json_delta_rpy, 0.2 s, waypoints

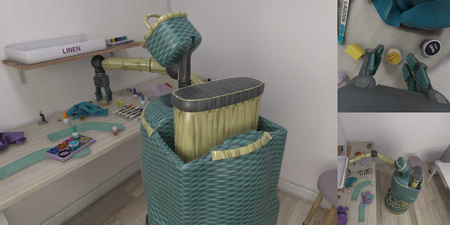R 889 102 44, 0 0 -100, 74 67 0, 60. Base. Camera -613 392 597, 81 -40 -42, -46 -89 -4

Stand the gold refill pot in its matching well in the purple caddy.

{"arm": {"position": {"x": 0.2, "y": -0.2, "z": -9.3}, "rotation": {"roll": 0.0, "pitch": -0.1, "yaw": 0.0}, "grip": 0.30}}
